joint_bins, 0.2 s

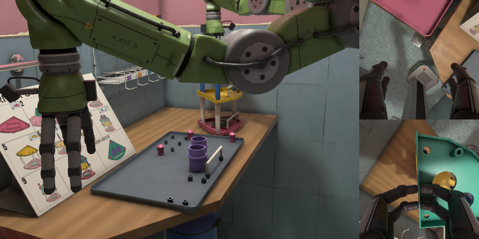R joints 22 55 30 20 54 -139 -117, 643 -415 271, -4 3 -100, -85 52 5, 0, tips 18 -7 129, 18 7 130, -18 7 130, -18 -7 130. L joints 46 -36 92 59 115 155 -156, 330 450 197, 0 0 -100, 71 -70 0, 126, tips 18 74 147, 18 -74 147, -18 -74 147, -18 74 147. Torso joints 764. Base. Camera -141 731 409, 63 -73 -27, -77 -64 -4

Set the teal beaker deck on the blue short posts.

129 129 122 130 125 133 123 0 128 128 128 128 128 128 128 128 128 128 128 128 128 128 128 128 128 128 128 255 128 128 128 128 128 128 128 128 128 128 128 128 128 128 128 128
